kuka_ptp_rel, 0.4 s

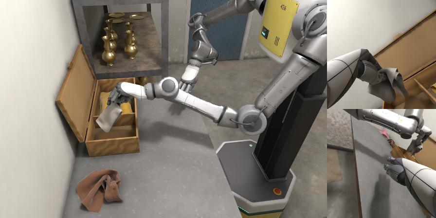R joints 42 47 -80 129 17 -57 51, 461 -35 68, 3 3 -100, 64 77 4, 39, tips 30 105 101, 29 155 105, 5 166 110, -19 156 105. L joints 30 13 -20 83 -27 -34 48, 822 171 199, 70 -2 -71, -71 2 -71, 0, tips 18 -45 135, 18 -61 136, 7 -49 68, -11 -47 60. Torso joints 787. Base. Camera 710 925 742, -9 -78 -61, -99 12 0

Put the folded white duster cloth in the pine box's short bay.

R: PTP_REL {A1 -0.11, A2 -0.04, A3 -0.04, A4 -0.10, A5 -0.14, A6 0.08, A7 -0.02}
R: GRIP(39.2)
L: PTP_REL {A1 0.38, A2 -3.11, A3 4.21, A4 -11.93, A5 -12.30, A6 13.24, A7 8.79}
SET_torso({t1 1.1})
